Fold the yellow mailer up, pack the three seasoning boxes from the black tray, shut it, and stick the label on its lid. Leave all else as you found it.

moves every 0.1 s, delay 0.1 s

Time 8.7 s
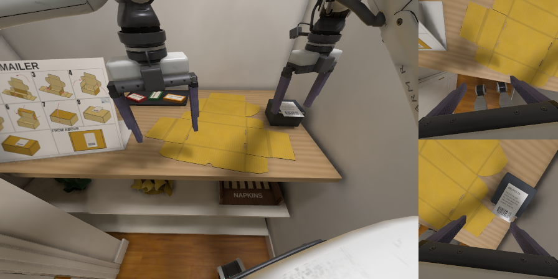C543 R570565358500600500595500531128e531486295 L473560319500600500595500531128e416504271 E482543

hold
E510498
E534493
E567486
E598480
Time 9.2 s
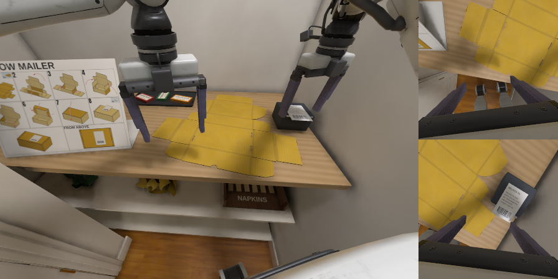C542 R585566348500600500598500519128e539486290 L484561321500600500598500519128e421505281 E489542

E617476
E619475
E604478
E573485
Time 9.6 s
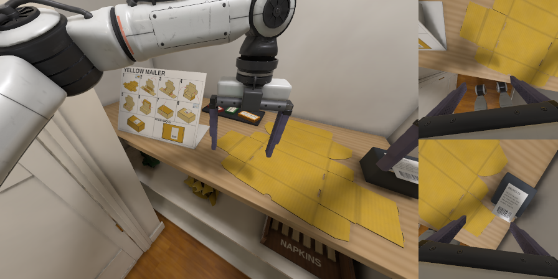C536 R631568290500600500595500469128e563488262 L530563316500600500595500469128e456507311 E518536

hold
hold
hold
hold
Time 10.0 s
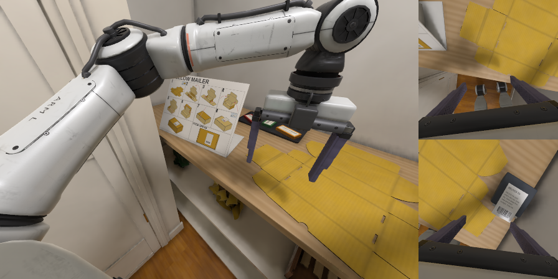C534 R639568271500600500590500457128e567489253 L541563311500600500590500456128e467508316 E526534

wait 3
E492501
E468504
E436509
E405513
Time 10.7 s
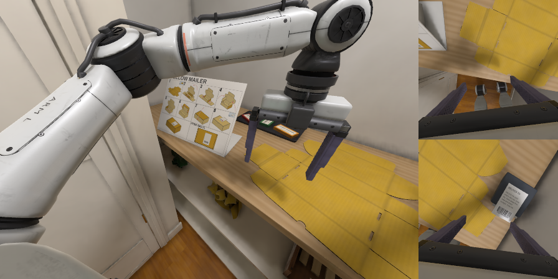C535 R635568282500600500593500463128e565489258 L535563314500600500593500463128e461507313 E522535

E388516
E388516
E406514
E438509
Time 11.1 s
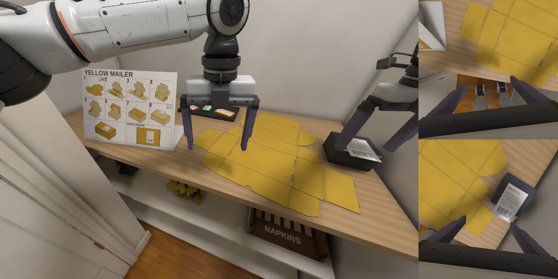C539 R597567338500600500600500509128e544487285 L493562322500600500600500509128e427506288 E495539

hold
hold
hold
hold
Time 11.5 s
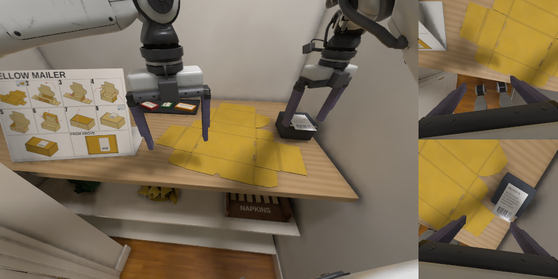C540 R578566352500600500597500525128e535487292 L478561320500600500597500525128e418506276 E486540

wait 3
R502499501
R506498505501500498500
R512495510501499495500e498508507
R519492515502498493500e497513511
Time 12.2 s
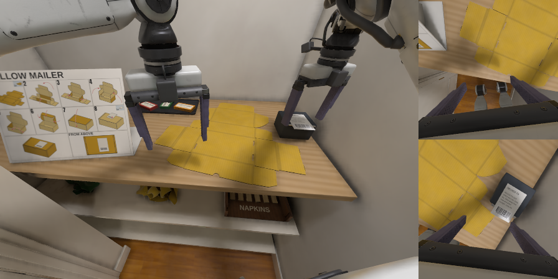C540 R580566354502600501597498525128e535488294 L478561320500600500597500525128e418506276 E486540

R524489519502497491500e498517514
R528485523502496488500e499521516
R528482527502494485500e498525517
R525481529501491482500e496529517
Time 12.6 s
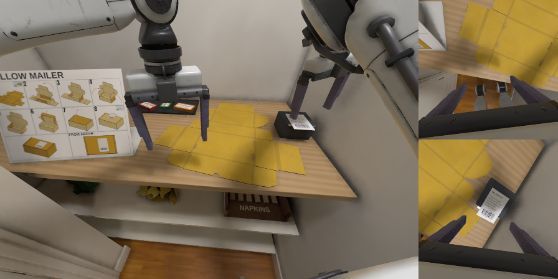C540 R591560363518598504594482530128e535498301 L478561320500600500597500525128e418506276 E486540

R519481530499488480500e496532517
R511483531496486478500e496535517
R503488532493484477500e497537516
R494495531491483478500e498538514
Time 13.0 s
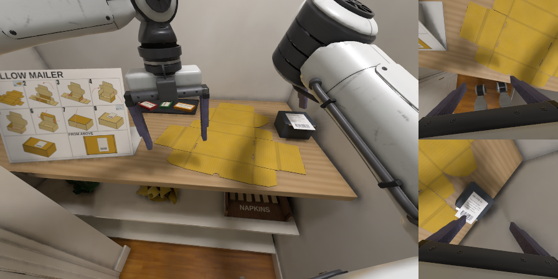C540 R598552376546588506576457548128e534513308 L478561320500600500597500525128e418505276 E486540

R486503529488482478500e498539510
R480512525486482479500e498538508
R477520520485483481500e498535507
R477525516484484482500e498532503
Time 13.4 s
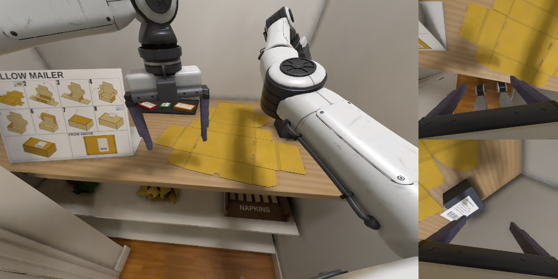C540 R591554388571570507543449574128e533529312 L478561320500600500597500525128e418505276 E486540

R479527511485486485500e498528502
R482526507487489488500e500524502
R486523503489492490500
R491518501492494493500
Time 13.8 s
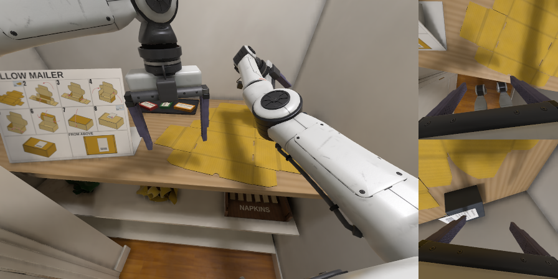C540 R582566392584554508517461591128e534540313 L478561320500600500597500525128e418506276 E486540

R495510501496497497500
R498504500498499500500
R499504500
hold
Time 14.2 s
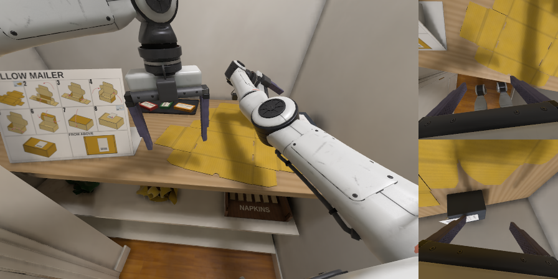C540 R581569393586550508510467594127e534541313 L478561320500600500597500525128e418506276 E486540

hold
hold
R500501500501500500500
R503496500500500499500
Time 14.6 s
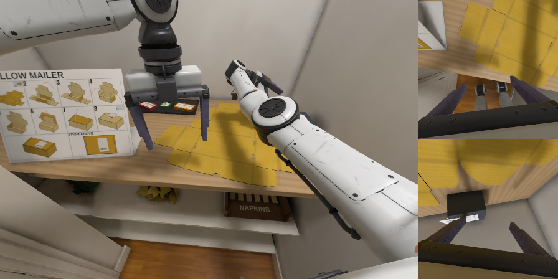C540 R581569393586550509510467594127e533541313 L478561320500600500597500525128e418506276 E486540

R508488500499499496500
R512478500498499493500
R512472500496498490500
R515464500494498488500
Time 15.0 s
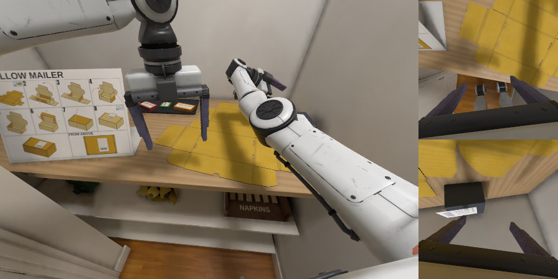C540 R585560393591541509505470595128e533541313 L478561320500600500597500525128e418506276 E486540

R515458499492498486500e506500502 Le500499500
R515451497491498483500
R513446495490499481500
R510440493489500479500
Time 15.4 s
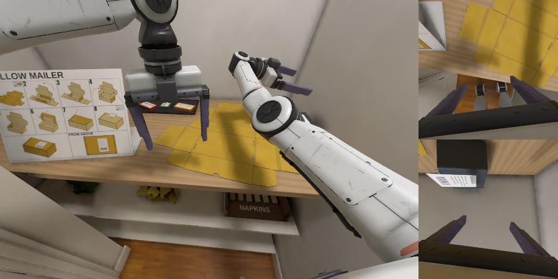C540 R591539391598519507496484599128e535540313 L478561320500600500597500525128e418505276 E486540

R505435491488502478500e505499502 Le500500500
R499433489487504477500e508498502 Le500500500
R493431486486506476500e506499502
R485431483486508475500e504501501 Le501502500
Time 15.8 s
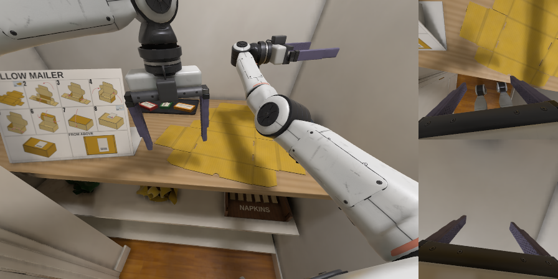C540 R591509386599485501499505600128e537539314 L478561320500600500597500525128e418505276 E486540

R478432480486511475500e504500502
R471436479486513475500e505500501 Le500499501
R463441478487515476500e504503501
R456447476488517477500e504502500
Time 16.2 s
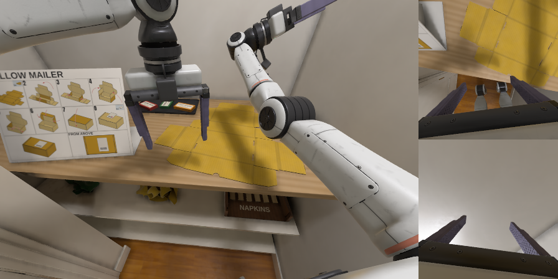C540 R578481377586449491523523595128e539539314 L478561320500600500597500525128e418506276 E486540

R451453476489518478500e505501502
R447461476491519479500e505502501
R445470477493520479500e505503502
R444478478495520481500e505502501
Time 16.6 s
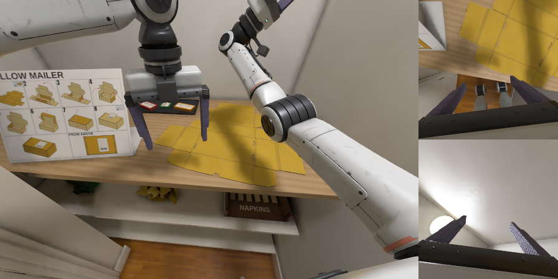C540 R555463367560423479557523579128e540540315 L478561320500600500597500525128e418506276 E486540

R444484479496520483500e506502501
R446490480498519484500e507502501
R450498483499518486500e504503501
R454503485500517488500e505502501
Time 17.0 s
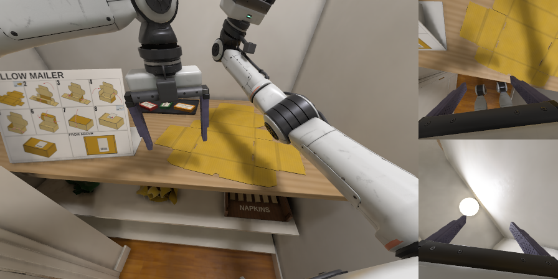C540 R531459358533411468581509558128e542541315 L478561320500600500597500525128e418506276 E486540

R458506487501515489500
R464507489502513490500
R469508491502511492500
R475508493502508494500e504499500
